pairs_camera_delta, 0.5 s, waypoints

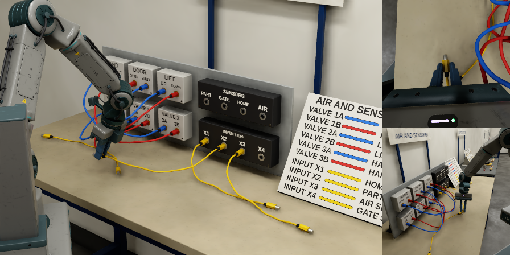R -278 81 1960, -33 78 54, 52 -32 79, 14. Base. Camera 847, -1 -93 -36

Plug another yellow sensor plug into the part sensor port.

position x=+66 y=-51 z=-22 rotation rx=+1.9 ry=+30.7 rz=+12.9 grip=-14 | base forward=+0 left=+0 turn_left=+0.0
